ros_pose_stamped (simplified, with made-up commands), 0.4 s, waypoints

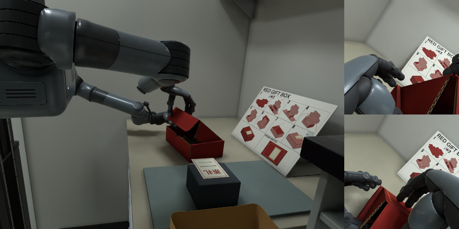R 547 205 1013, 13 3 -99, 98 13 14, 64, tips 16 0 123, 27 80 125, 6 81 125, -16 81 121. L 578 256 946, 57 -79 -21, -82 -55 -16, 83, tips 16 3 123, 28 -97 125, 6 -96 125, -17 -97 121. Base. Camera 209 -699 1275, 30 91 -27, 95 -30 5
right_pose: {position: {x: 0.5473, y: 0.2047, z: 1.0133}, orientation: {x: 0.658, y: 0.750, z: 0.057, w: 0.039}}
right_gripper: {position: 0.0637}
right_thumb: {thumb_x: 0.0158, thumb_y: 0.0003, thumb_z: 0.1230}
right_index: {index_x: 0.0266, index_y: 0.0804, index_z: 0.1248}
right_middle: {middle_x: 0.0056, middle_y: 0.0806, middle_z: 0.1246}
right_ring: {ring_x: -0.0156, ring_y: 0.0809, ring_z: 0.1211}
left_pose: {position: {x: 0.5783, y: 0.2561, z: 0.9463}, orientation: {x: 0.661, y: -0.409, z: 0.581, w: 0.240}}
left_gripper: {position: 0.0828}
left_thumb: {thumb_x: 0.0156, thumb_y: 0.0027, thumb_z: 0.1234}
left_index: {index_x: 0.0281, index_y: -0.0967, index_z: 0.1249}
left_middle: {middle_x: 0.0056, middle_y: -0.0964, middle_z: 0.1248}
left_ring: {ring_x: -0.0171, ring_y: -0.0968, ring_z: 0.1212}
base: {forward: 0.0000, left: 0.0000, turn_left: 0.000}

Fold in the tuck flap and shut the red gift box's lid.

right_pose: {position: {x: 0.5579, y: 0.2062, z: 1.0031}, orientation: {x: 0.659, y: 0.751, z: 0.042, w: 0.026}}
right_gripper: {position: 0.0484}
right_thumb: {thumb_x: 0.0156, thumb_y: 0.0072, thumb_z: 0.1240}
right_index: {index_x: 0.0266, index_y: 0.0765, index_z: 0.1248}
right_middle: {middle_x: 0.0056, middle_y: 0.0787, middle_z: 0.1245}
right_ring: {ring_x: -0.0156, ring_y: 0.0759, ring_z: 0.1211}
left_pose: {position: {x: 0.5790, y: 0.2570, z: 0.9406}, orientation: {x: 0.659, y: -0.410, z: 0.583, w: 0.239}}
left_gripper: {position: 0.0840}
left_thumb: {thumb_x: 0.0076, thumb_y: 0.0037, thumb_z: 0.1224}
left_index: {index_x: 0.0282, index_y: -0.0962, index_z: 0.1247}
left_middle: {middle_x: 0.0056, middle_y: -0.0962, middle_z: 0.1246}
left_ring: {ring_x: -0.0171, ring_y: -0.0975, ring_z: 0.1210}
base: {forward: 0.0000, left: 0.0000, turn_left: 0.001}
